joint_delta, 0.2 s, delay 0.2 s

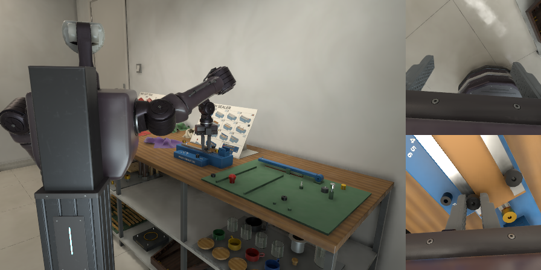R joints -49 130 33 85 -70 27 104, 517 -416 844, 0 0 -100, 22 -98 0, 19. L joints 23 -5 7 77 -37 -102 32, 554 185 648, 0 0 -100, 0 -100 0, 110. Torso joints 580. Base. Camera -832 -309 1237, 97 -7 -23, -6 -100 2

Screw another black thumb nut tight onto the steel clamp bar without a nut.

R496493515503487488971481 L500500501501500499500500 B500500500
